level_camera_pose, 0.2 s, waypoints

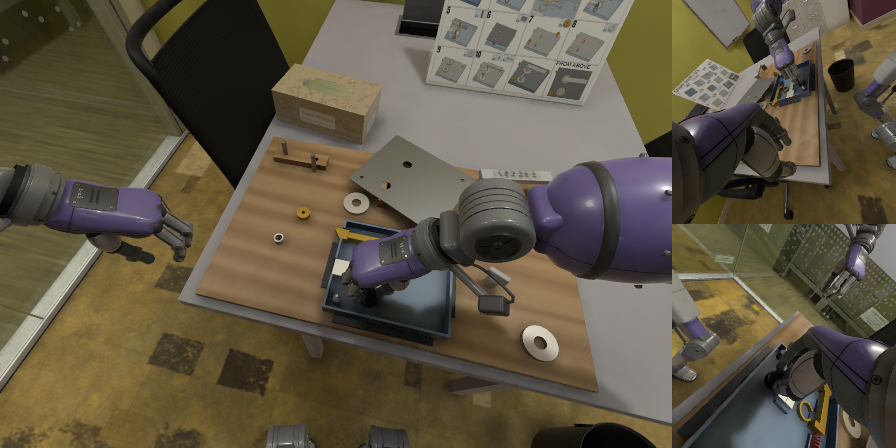R 57 458 162, -3 100 2, -100 -3 1, 13, tips 16 34 124, 23 64 125, 6 59 125, -10 43 56. L -247 381 190, 0 100 0, -96 0 -27, 26, tips 15 -26 124, 24 -67 125, 6 -67 125, -10 -40 66. Base. Head 0 58. Camera 1246, 0 85 53, 100 0 0
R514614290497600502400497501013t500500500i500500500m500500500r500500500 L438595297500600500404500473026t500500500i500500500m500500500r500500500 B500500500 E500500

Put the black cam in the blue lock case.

R514614290496600502400496501000t501518493i498488496m500492496 L438595297500600500404500473025m500501500
